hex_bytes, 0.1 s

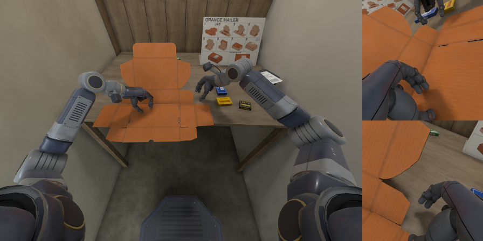R 97 396 510, -39 92 -4, -10 1 100, 57, tips 15 11 124, 24 83 125, 7 83 125, -10 40 66, -21 39 59. L -173 417 433, 18 98 3, -75 15 -65, 34, tips 14 -19 124, 23 -68 125, 6 -69 125, -10 -41 66, -21 -39 59. Base. Head 0 50. Camera 444, 0 77 64, 100 0 0

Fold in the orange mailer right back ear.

8458048488017FB7EE6788008008008008008008008008008008008008008008007E37EB80377A7B58A6B19800800800800800800800800800800800800800800800800800800800800
